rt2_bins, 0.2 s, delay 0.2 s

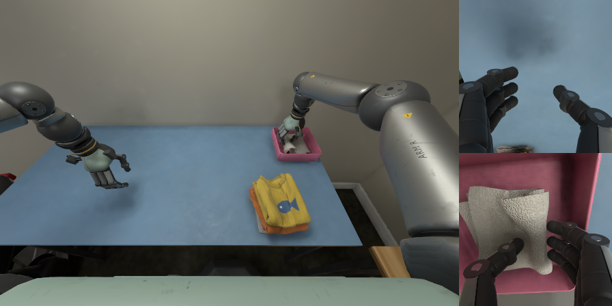R 705 -297 55, 4 -1 -100, 1 100 -1, 31, tips 0 -25 145, 23 23 146, 0 23 146, -23 23 147. L 437 393 125, 1 -14 -99, 100 0 1, 48, tips 0 34 145, 23 -32 147, 0 -32 147, -23 -32 147. Base. Head 0 49. Camera 133 1 601, 66 0 -75, 0 -100 0

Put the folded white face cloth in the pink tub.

0 128 129 131 128 128 128 185 128 128 128 128 128 128 128 128 128 128 128 128 128 128 128 128 128 128 157 128 128 128 128 128 128 128 128 128 128 128 128 128 128 128 128 128
